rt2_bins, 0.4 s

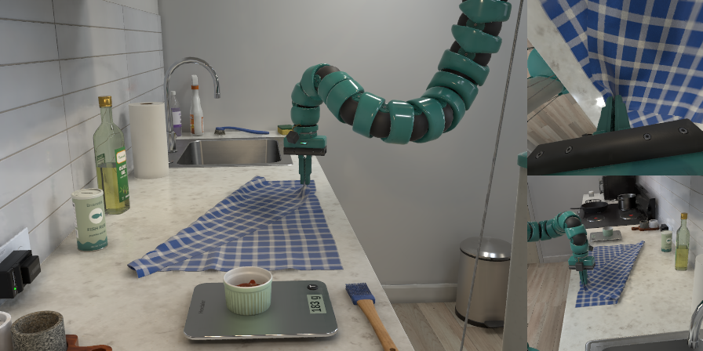R 273 -570 955, 0 0 -100, 51 -86 0, 3. Camera 1352 334 1327, -69 -68 -25, -70 72 -2

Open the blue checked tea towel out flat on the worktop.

0 136 123 134 117 123 130 254
